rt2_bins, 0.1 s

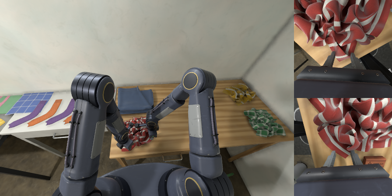R 388 -68 827, 0 0 -100, 100 8 0, 48. L 326 102 827, 0 0 -100, -64 -77 0, 49. Base. Head -6 49. Camera 67 -8 1598, 65 -6 -76, -10 -100 0

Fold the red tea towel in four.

0 128 128 125 128 128 128 145 128 128 124 128 129 128 148 128 128 128 128 128
